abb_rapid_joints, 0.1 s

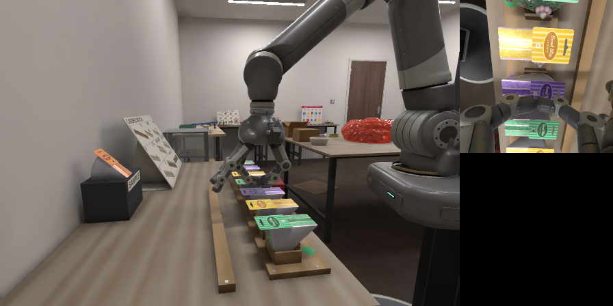R joints -11 10 4 120 -16 58 -17, 483 115 881, 2 0 -100, 95 31 2, 0, tips 0 -13 158, 30 113 165, 0 8 160, -30 115 165. Torso joints 619. Base. Camera 453 682 1071, 18 -96 -19, -98 -18 -1
MoveAbsJ [-11.2,10.0,4.4,119.7,-16.4,57.6,-17.5], vmax, fine, tool0;
g_MoveTo 0.0;
Set_thumb [0.0,-13.3,157.9];
Set_index [30.3,113.0,165.4];
Set_middle [0.0,8.1,160.0];
Set_ring [-30.3,114.8,165.3];
Set_torso [618.9];
Set_base [0.0,0.0,0.0];

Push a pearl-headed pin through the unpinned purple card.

MoveAbsJ [-11.2,10.5,4.4,120.1,-16.2,56.6,-17.1], vmax, fine, tool0;
Set_thumb [0.0,-12.4,157.4];
Set_index [30.3,113.9,165.1];
Set_middle [0.0,6.0,158.9];
Set_ring [-30.3,119.2,161.6];
